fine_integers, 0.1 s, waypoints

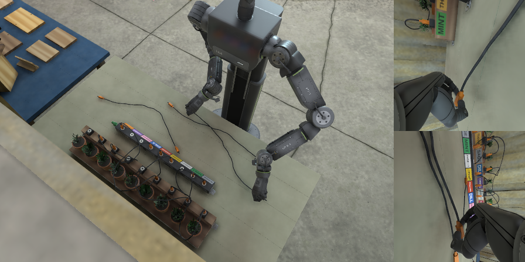R 300 -120 34, 13 -61 -78, 98 18 2, 2, tips 15 28 90, 15 50 90, 5 36 54, -8 33 49, -18 34 44. L 490 455 31, 9 63 -77, -99 13 -1, 2, tips 15 -29 90, 15 -50 91, 5 -37 53, -8 -34 48, -18 -34 43. Base. Camera 977 430 1314, -40 -29 -87, -59 81 0
30003,-12041,3382,16399,19573,-5607,238,1469,2816,9020,1525,4990,9044,531,3640,5380,-787,3341,4864,-1775,3353,4401,49016,45457,3129,-16888,19139,5975,231,1488,-2861,8991,1517,-4988,9105,549,-3715,5344,-821,-3396,4790,-1788,-3379,4345,0,0,0

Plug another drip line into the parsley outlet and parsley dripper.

37610,-15526,10388,19888,18541,-1959,0,1565,3440,8728,1607,4442,8929,537,3685,5294,-885,3509,4684,-1759,3403,4334,51967,38820,9871,-20136,18688,2447,0,1496,-3466,8727,1618,-4422,8845,553,-3724,5329,-811,-3445,4747,-1787,-3468,4260,23,42,0
